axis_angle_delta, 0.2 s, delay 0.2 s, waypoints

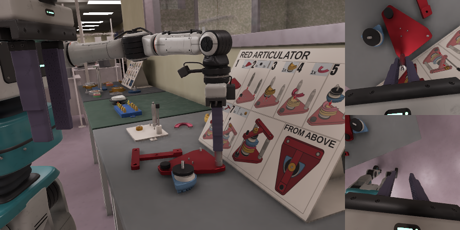R 345 -275 1139, 0 0 -100, -3 -100 0, 43. L 595 42 981, 0 0 -100, 11 99 0, 20. Base. Camera 557 -610 1238, -11 96 -25, 99 10 -7

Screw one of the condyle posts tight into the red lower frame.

right position: 0.0 -0.1 0.0; rotation: 0.61 -0.17 -0.78 0.3
left position: 0.0 0.0 -0.1; rotation: 0.00 0.01 -1.00 6.1; gripper: 2.8
base: 0.0 0.0 0.0
